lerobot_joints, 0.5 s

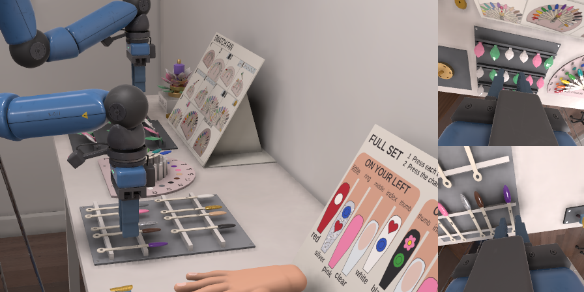R joints 33 -10 111 0 -101 -33, 325 -372 54, 0 1 -100, 0 -100 -1, 20. L joints 22 13 100 0 -112 -22, 472 375 134, 1 0 -100, 0 -100 0, 31. Torso joints 758. Base. Camera 148 -1572 594, 26 92 -31, 96 -27 1
{"right_j1.pos": 32.8, "right_j2.pos": -10.1, "right_j3.pos": 111.1, "right_j4.pos": 0.3, "right_j5.pos": -101.2, "right_j6.pos": -33.0, "right_grip.pos": 21, "left_j1.pos": 22.3, "left_j2.pos": 12.5, "left_j3.pos": 99.9, "left_j4.pos": 0.4, "left_j5.pos": -112.2, "left_j6.pos": -22.2, "left_grip.pos": 33, "t1.pos": 757.8, "forward.pos": 0.0, "left.pos": 0.0, "turn_left.pos": 0.0}

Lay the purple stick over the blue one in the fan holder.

{"right_j1.pos": 32.7, "right_j2.pos": -10.2, "right_j3.pos": 110.0, "right_j4.pos": -0.1, "right_j5.pos": -100.0, "right_j6.pos": -32.8, "right_grip.pos": 21, "left_j1.pos": 22.3, "left_j2.pos": 12.5, "left_j3.pos": 99.9, "left_j4.pos": 0.4, "left_j5.pos": -112.2, "left_j6.pos": -22.2, "left_grip.pos": 33, "t1.pos": 757.7, "forward.pos": 0.0, "left.pos": 0.2, "turn_left.pos": 0.0}
